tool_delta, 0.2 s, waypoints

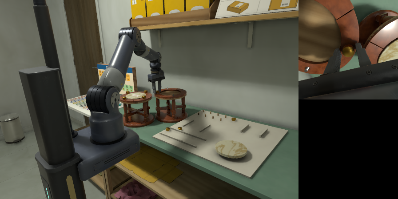R 27 385 1376, 0 100 0, -77 0 -64, 35. Base. Camera 583, -2 31 95, 100 7 0

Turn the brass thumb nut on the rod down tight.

R500500500500500440500 B500500500
